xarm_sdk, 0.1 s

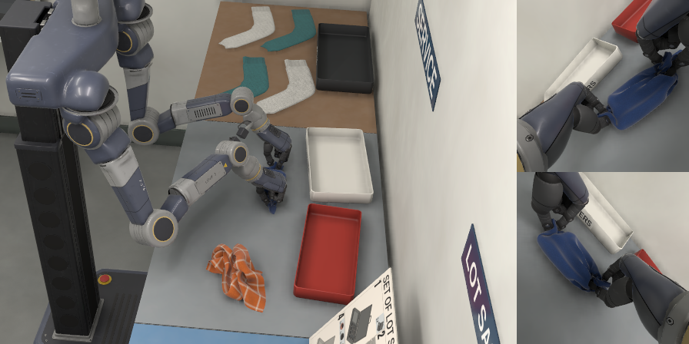R 495 26 814, 4 0 -100, 95 31 4, 0, tips 16 38 123, 17 55 123, 6 45 63, -10 43 56, -22 42 51. L 502 184 817, 2 0 -100, -98 17 -2, 0, tips 14 -36 125, 17 -51 125, 6 -45 63, -10 -43 56, -22 -42 51. Base. Camera 508 -1518 2175, -3 78 -63, 100 7 4
right.set_servo_cartesian([494.7, 25.6, 813.8, 177.9, 0.7, 108.1])
right.set_gripper_position(0)
right.move_thumb(15.9, 38.3, 122.6)
right.move_index(17.1, 55.2, 123.3)
right.move_middle(6.4, 44.8, 62.5)
right.move_ring(-10.2, 42.7, 55.8)
right.move_little(-21.9, 41.6, 50.9)
left.set_servo_cartesian([502.5, 184.2, 817.2, -179.0, 0.3, -99.9])
left.set_gripper_position(0)
left.move_thumb(14.4, -35.5, 124.9)
left.move_index(16.7, -50.6, 125.4)
left.move_middle(6.2, -44.8, 62.6)
left.move_ring(-10.1, -43.3, 55.7)
left.move_little(-21.9, -42.0, 50.8)
base.move(0.0, 0.0, 0.0)

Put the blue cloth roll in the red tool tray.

right.set_servo_cartesian([495.8, 25.7, 815.0, 177.8, 0.7, 108.0])
right.set_gripper_position(4)
right.move_thumb(16.8, 49.5, 118.8)
right.move_index(18.5, 45.7, 119.6)
right.move_middle(6.3, 44.2, 63.3)
right.move_ring(-10.3, 42.8, 55.6)
right.move_little(-21.5, 41.5, 51.1)
left.set_servo_cartesian([503.6, 184.4, 819.4, -179.0, 0.3, -99.9])
left.move_thumb(17.1, -56.2, 117.7)
left.move_index(20.8, -30.9, 116.1)
left.move_middle(6.2, -44.9, 62.4)
left.move_ring(-10.2, -43.0, 55.7)
left.move_little(-21.5, -41.8, 51.0)
base.move(-0.1, 0.0, 0.0)
